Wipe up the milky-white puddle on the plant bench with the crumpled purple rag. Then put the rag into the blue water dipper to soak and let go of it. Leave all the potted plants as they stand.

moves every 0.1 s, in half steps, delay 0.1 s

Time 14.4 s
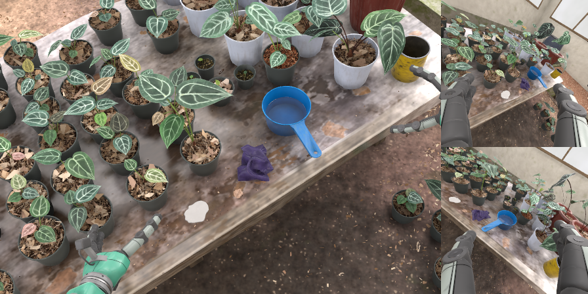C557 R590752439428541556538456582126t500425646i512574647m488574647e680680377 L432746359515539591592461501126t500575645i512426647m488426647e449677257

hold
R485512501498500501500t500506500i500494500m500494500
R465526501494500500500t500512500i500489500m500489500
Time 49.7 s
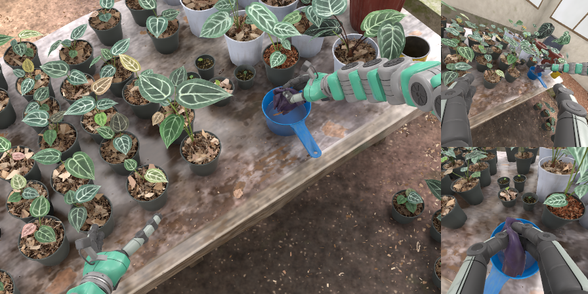C557 R525800486436565542555500584000t500492646i512503647m488504647e593711415 L432746359515539591592461501126t500575645i512426647m488426647e449677257

R497562509498502494500t500520490i500483492m500486493
R497548509499500496500t500522487i500481490m500484491
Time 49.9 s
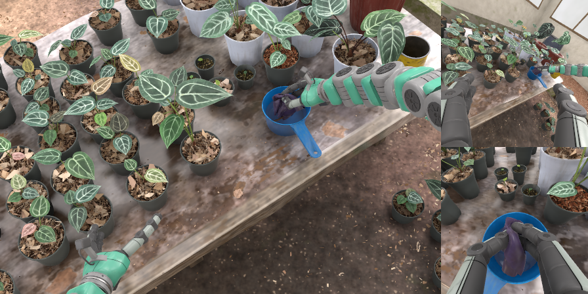C557 R525808487438567541555500583000t500492646i512503647m488504647e591717417 L432746359515539591592461501126t500575645i512426647m488426647e449677257

R498542507497500497500t500521488i500482490m500485492
R498530507499500496500t500515492i500487493m500490495 L500500500
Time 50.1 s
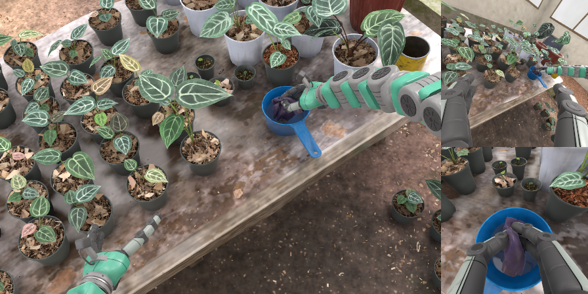C557 R525813488439568540555500583000t500492646i512503647m488504646e590723418 L432746359515539591592461501126t500575645i512426647m488426647e449677257

R499514504i500487494
hold
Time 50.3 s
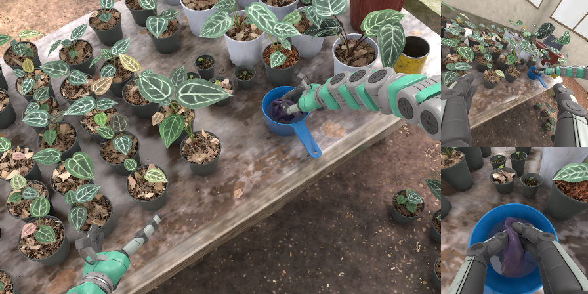C557 R525816488440569540555500583000t500492646i512503647m488504646e590726419 L432746359515539591592461501126t500575645i512426647m488426647e449677257

hold
hold
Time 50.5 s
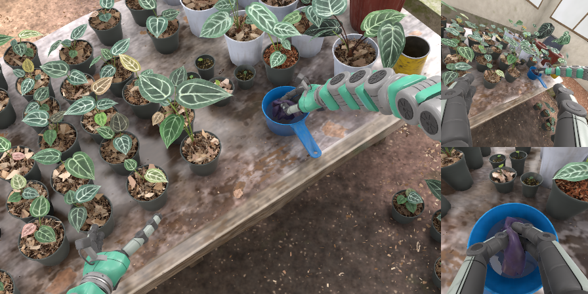C557 R525816488440569540555500583000t500492646i512503647m488504646e590726419 L432746359515539591592461501126t500575645i512426647m488426647e449677257

hold
Rt500508495i500495496m500497497
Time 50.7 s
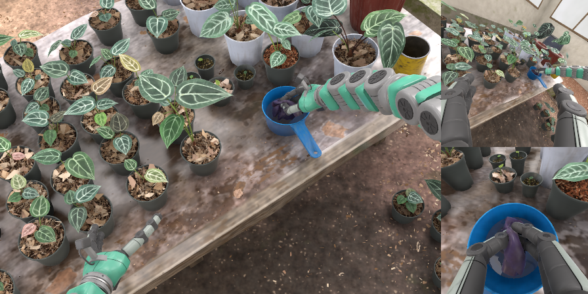C557 R525816488440569540555500583000t500492646i512503647m488504646e590726419 L432746359515539591592461501126t500575645i512426647m488426647e449677257

Rt500491499i500512499m500513500
Rt500479500i500520500m500522501
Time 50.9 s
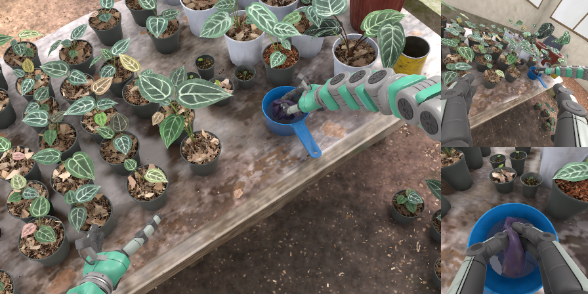C557 R525816488440569540555500583000t500492645i512504647m488505646e590726419 L432746359515539591592461501126t500575645i512426647m488426647e449677257

Rt500476501i500527500m500525501
Rt500484500i500519500m500517500
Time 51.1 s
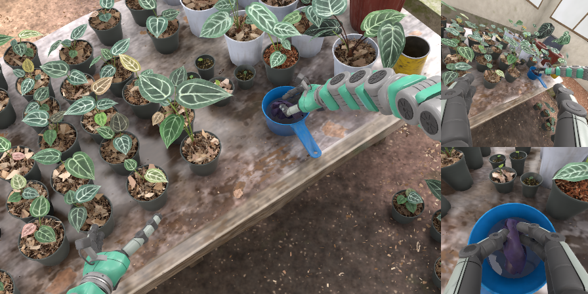C557 R525816488440569540555500583030t500475646i512520647m488523647e590726419 L432746359515539591592461501126t500575645i512426647m488426647e449677257

Rt500494500m500508500
hold
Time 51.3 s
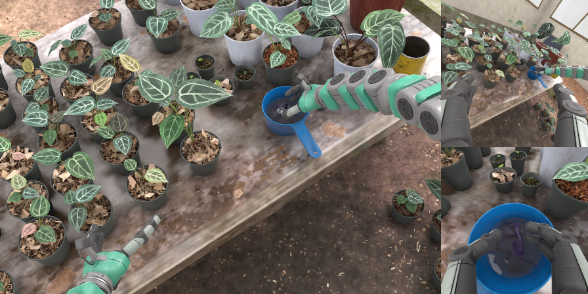C557 R525816488440569540555500583043t500469645i512528647m488529647e590726419 L432746359515539591592461501126t500575645i512426647m488426647e449677257

hold
hold
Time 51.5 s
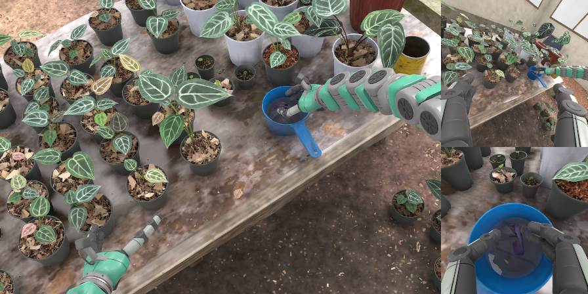C557 R525816488440569540555500583045t500468646i512530646m488530647e590726419 L432746359515539591592461501126t500575645i512426647m488426647e449677257

R503480497501500502500t500499500i500501500m500501500
R506456492501500504500t500493500i500507500m500507500
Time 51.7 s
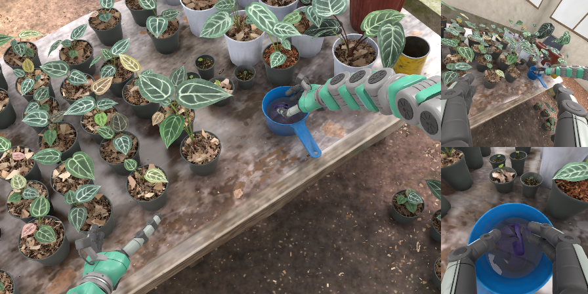C557 R525816488440569540555500583045t500469646i512530646m488530647e590726419 L432746359515539591592461501126t500575645i512426647m488426647e449677257

R512436485502500506500t500487500i500512500m500513500
R519424475504500505500t500484500i500517500m500517500
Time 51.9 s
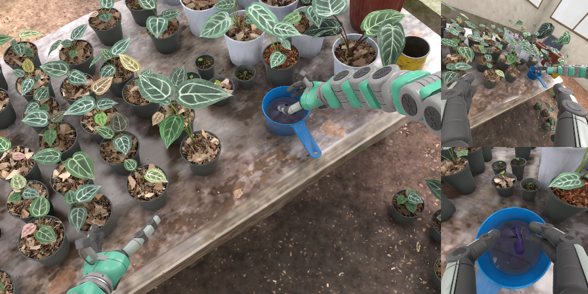C557 R526807487438567541555500583057t500462646i512536647m488536647e592718417 L432746359515539591592461501126t500575645i512426647m488426647e449677257

R527422466504500507500t500482500i500518500m500518500
R532422458504500507500
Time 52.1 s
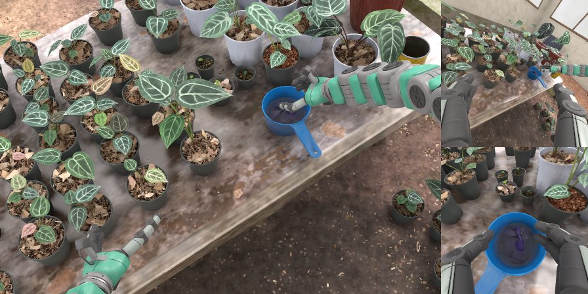C557 R529799483436564543556500583079t500452646i512547647m488547647e594709414 L432746359515539591592461501126t500575645i512426647m488426647e449677257

R537432452504500507500e542422474
R538440449503498508500e546430474
